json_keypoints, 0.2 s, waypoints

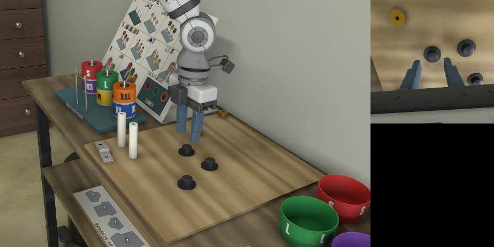R 523 -311 882, -1 0 -100, 8 -100 0, 39. Camera 41 -984 1319, 51 73 -45, 84 -54 7
{"arm": {"points": [523.8, -310.8, 1002.1, 520.3, -281.1, 882.1, 525.0, -340.4, 882.1]}}

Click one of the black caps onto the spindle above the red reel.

{"arm": {"points": [523.3, -311.2, 986.9, 520.5, -281.2, 867.0, 525.2, -340.5, 866.8]}}
